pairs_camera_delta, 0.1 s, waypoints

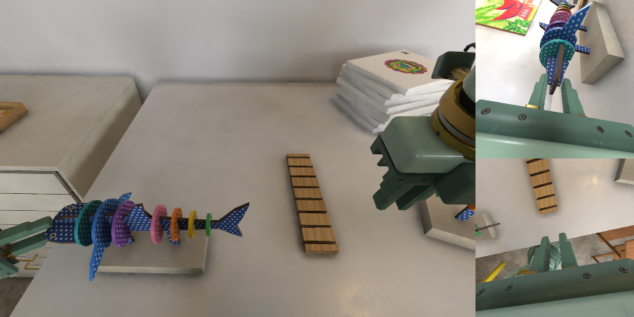R 196 51 286, 2 60 80, 100 1 -3, 16. L -344 129 413, 87 -33 35, 0 73 69, 24. Base. Head 0 43. Camera 485, 0 -73 -69

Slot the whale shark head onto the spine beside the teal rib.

R: position x=+0 y=+0 z=+0 rotation rx=-0.3 ry=-0.6 rz=+0.4 | L: position x=-9 y=+0 z=-1 rotation rx=+0.1 ry=-0.3 rz=+0.4 | base forward=+0 left=+0 turn_left=+0.0
